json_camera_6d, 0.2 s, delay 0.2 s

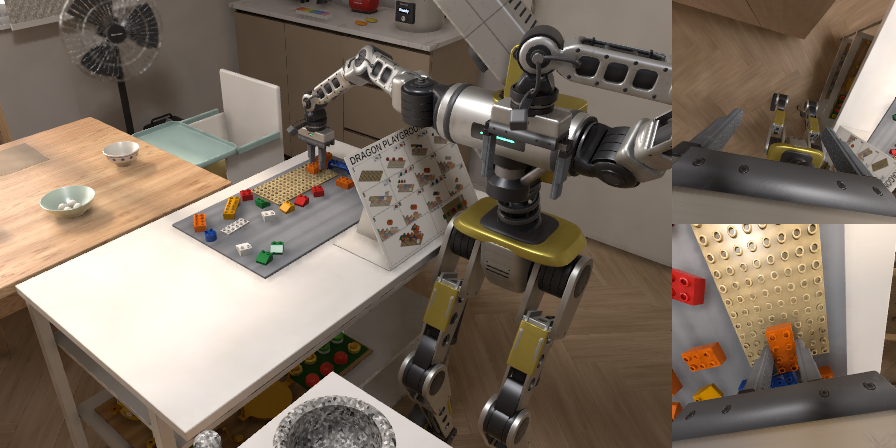R -59 -189 2012, 2 86 52, -74 -33 58, 30. L 298 -72 1032, 1 85 52, -75 -33 57, 110. Base. Camera 924, -1 -85 -52
{"right": {"position": [-0.059, -0.189, 2.012], "rotation": [-0.668, 0.395, -0.631, -0.744, -0.335, 0.578], "gripper": 0.030}, "left": {"position": [0.298, -0.072, 1.032], "rotation": [-0.658, 0.398, -0.639, -0.753, -0.334, 0.567], "gripper": 0.110}, "base": [0.000, 0.000, 0.000]}

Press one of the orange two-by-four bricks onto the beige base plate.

{"right": {"position": [-0.061, -0.186, 2.012], "rotation": [-0.674, 0.392, -0.626, -0.738, -0.339, 0.583], "gripper": 0.000}, "left": {"position": [0.298, -0.072, 1.032], "rotation": [-0.658, 0.398, -0.639, -0.753, -0.334, 0.567], "gripper": 0.110}, "base": [0.000, 0.000, 0.000]}
